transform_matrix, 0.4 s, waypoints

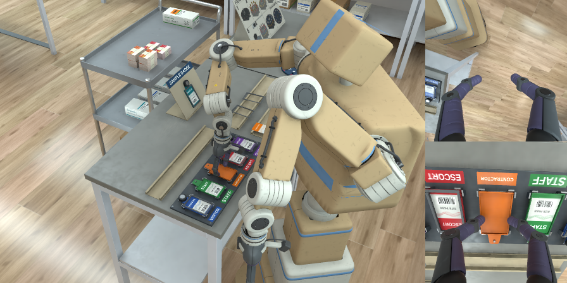R 313 -229 37, 0 0 -100, 59 81 0, 41, tips 0 -29 146, 0 28 146. L 324 332 226, 0 0 -100, 22 98 0, 53, tips 0 35 146, 0 -35 147. Base. Camera 492 925 1204, -9 -74 -66, -99 13 0
right matrix: -0.805 0.593 0.004 0.313 0.593 0.805 -0.003 -0.229 -0.005 -0.001 -1.000 0.037; gripper: 0.041; thumb: 0.000 -0.029 0.146; index: 0.000 0.028 0.146
left matrix: -0.976 0.216 0.002 0.324 0.216 0.976 0.000 0.332 -0.002 0.000 -1.000 0.226; gripper: 0.053; thumb: 0.000 0.035 0.146; index: 0.000 -0.035 0.147
base: 0.000 0.000 0.000

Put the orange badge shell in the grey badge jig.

right matrix: -0.809 0.588 0.005 0.313 0.588 0.809 -0.008 -0.229 -0.009 -0.004 -1.000 0.034; gripper: 0.026; thumb: 0.000 -0.016 0.142; index: 0.000 0.009 0.140
left matrix: -0.976 0.216 0.002 0.325 0.216 0.976 0.001 0.332 -0.002 0.001 -1.000 0.226
base: 0.000 0.000 -0.001
